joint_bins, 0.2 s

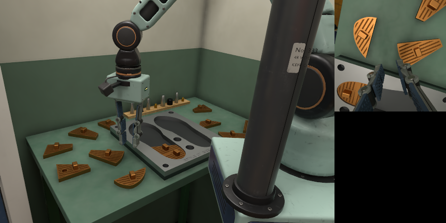R joints -23 34 44 118 -36 42 -72, 245 361 932, 0 -1 -100, 31 95 -1, 28. Torso joints 398. Base. Camera -376 280 1284, 92 -3 -39, -1 -100 5

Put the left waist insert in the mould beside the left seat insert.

110 149 138 101 115 146 92 51 128 128 128 128
